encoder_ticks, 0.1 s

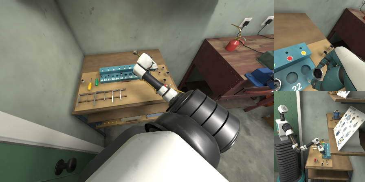R joints 4 36 102 -2 -95 95, 416 -511 95, 22 0 -97, 1 -100 0, 16, tips 15 25 124, 15 68 126, 7 44 64, -10 42 57, -22 41 52. Torso joints 447. Base. Head -43 55. Camera 44 -54 658, 42 -38 -82, -68 -74 0
2098,2456,3214,2029,964,3124,16,15,25,124,15,68,126,7,44,64,-10,42,57,-22,41,52,447,0,0,2048,1562,2678

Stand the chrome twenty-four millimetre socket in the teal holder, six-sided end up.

2153,2434,3138,2001,990,3141,1,16,39,120,17,55,122,7,45,63,-10,43,56,-21,41,52,447,0,0,2048,1563,2676
